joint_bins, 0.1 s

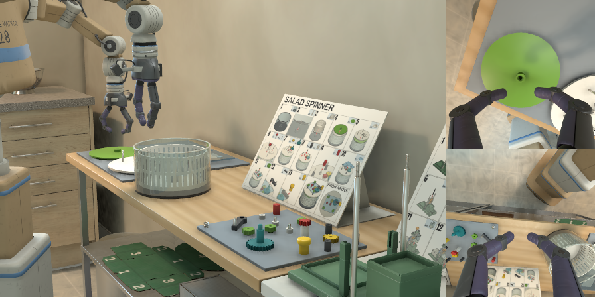R joints 105 1 -116 63 -73 25 24, 469 -129 251, -1 0 -100, -60 80 1, 22, tips 0 -19 146, 0 19 146. L joints 81 87 -118 91 -54 -1 -112, 222 589 85, 0 0 -100, 90 -43 0, 42, tips 0 29 130, 0 -29 131. Torso joints 636. Base. Camera 758 -1626 500, -7 98 -21, 100 7 -1

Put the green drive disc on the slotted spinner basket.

128 128 128 128 128 128 128 45 128 128 128 128 128 128 119 121 124 121 140 130 130 84 128 128 128 128 128 128 128 128 128 128
